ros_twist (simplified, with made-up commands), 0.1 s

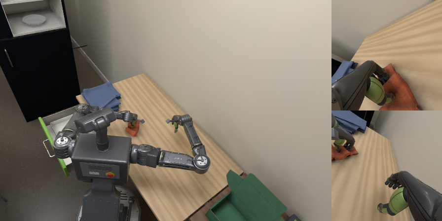R 373 -419 990, -1 0 -100, 99 17 -1, 57, tips 15 10 125, 21 83 125, 4 83 125, -12 84 121, -27 86 109. L 481 -123 842, 1 0 -100, -98 19 -1, 28, tips 15 -12 124, 21 -54 125, 4 -55 125, -12 -50 122, -28 -90 109. Base. Camera -652 -202 2217, 69 -9 -72, 2 -99 14

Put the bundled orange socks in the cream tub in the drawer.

right_twist: {linear: {x: 0.000, y: 0.000, z: 0.000}, angular: {x: 0.00, y: 0.00, z: 0.00}}
right_gripper: {position: 0.057}
right_thumb: {thumb_x: 0.000, thumb_y: 0.000, thumb_z: 0.000}
right_index: {index_x: 0.000, index_y: 0.000, index_z: 0.000}
right_middle: {middle_x: 0.000, middle_y: 0.000, middle_z: 0.000}
right_ring: {ring_x: 0.000, ring_y: 0.000, ring_z: 0.000}
right_little: {little_x: 0.000, little_y: 0.000, little_z: 0.000}
left_twist: {linear: {x: 0.000, y: 0.000, z: 0.000}, angular: {x: 0.00, y: 0.00, z: 0.00}}
left_gripper: {position: 0.023}
left_thumb: {thumb_x: 0.000, thumb_y: 0.000, thumb_z: 0.000}
left_index: {index_x: 0.001, index_y: 0.023, index_z: 0.001}
left_middle: {middle_x: 0.000, middle_y: 0.010, middle_z: 0.000}
left_ring: {ring_x: 0.000, ring_y: 0.000, ring_z: 0.000}
left_little: {little_x: 0.000, little_y: 0.000, little_z: 0.000}
cmd_vel: {linear: {x: 0.000, y: 0.000}, angular: {z: 0.00}}
